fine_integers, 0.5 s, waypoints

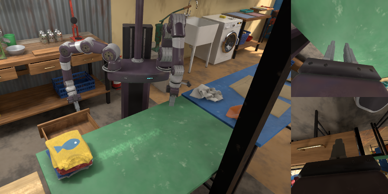R 88 -449 727, 55 31 -77, -50 87 0, 0. L 349 184 974, 0 -3 -100, 99 -15 0, 30. Base. Camera 1399 -144 1709, -83 13 -55, 11 99 6
8812,-44946,72675,-6344,23841,2257,0,34857,18439,97368,23687,20316,-360,3010,0,0,0

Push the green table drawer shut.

10396,-44029,72620,-6336,23848,2248,426,34849,18413,97376,23687,20315,-377,3010,-2,-1,0
